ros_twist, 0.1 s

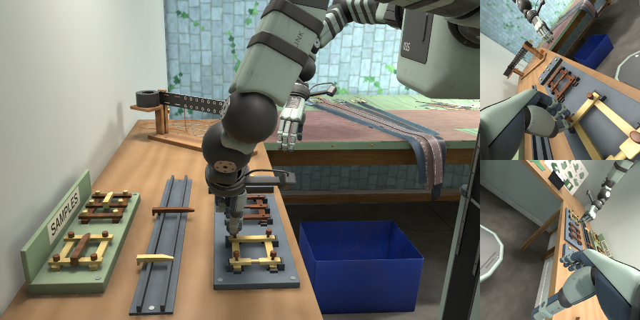R 328 -208 68, -1 0 -100, 36 93 -1, 81, tips 13 -10 103, 18 89 104, 3 90 105, -11 90 102. L 467 212 47, 0 0 -100, -9 100 0, 0, tips 10 -34 104, 21 -48 106, 5 -42 104, -8 -36 48. Base. Camera 440 859 399, 3 -94 -34, -100 -3 1

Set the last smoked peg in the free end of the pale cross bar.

right_twist: {linear: {x: 0.000, y: 0.000, z: 0.000}, angular: {x: 0.00, y: 0.00, z: 0.00}}
right_gripper: {position: 0.081}
right_thumb: {thumb_x: 0.000, thumb_y: 0.000, thumb_z: 0.000}
right_index: {index_x: 0.000, index_y: 0.000, index_z: 0.000}
right_middle: {middle_x: 0.000, middle_y: 0.000, middle_z: 0.000}
right_ring: {ring_x: 0.000, ring_y: 0.000, ring_z: 0.000}
left_twist: {linear: {x: -0.001, y: 0.003, z: -0.005}, angular: {x: 0.00, y: 0.00, z: 0.00}}
left_gripper: {position: 0.000}
left_thumb: {thumb_x: 0.000, thumb_y: 0.000, thumb_z: 0.000}
left_index: {index_x: 0.000, index_y: 0.000, index_z: 0.000}
left_middle: {middle_x: 0.000, middle_y: 0.000, middle_z: 0.000}
left_ring: {ring_x: 0.000, ring_y: 0.000, ring_z: -0.009}
cmd_vel: {linear: {x: 0.000, y: 0.000}, angular: {z: 0.00}}
